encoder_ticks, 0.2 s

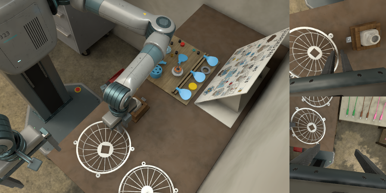R joints 102 52 -82 118 -75 102 -112, 508 -269 237, 0 0 -100, 0 -100 0, 128. L joints 81 20 -83 103 82 -96 79, 562 28 57, 0 0 -100, 6 100 0, 20. Torso joints 658. Base. Camera 841 -210 952, -29 40 -87, 78 63 3
3213,2644,1116,3389,1198,3210,770,128,2967,2276,1101,3221,2979,961,2946,20,658,0,0,2048

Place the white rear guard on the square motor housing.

3213,2644,1116,3389,1198,3210,770,128,2967,2276,1101,3219,2979,961,2944,0,658,0,0,2048
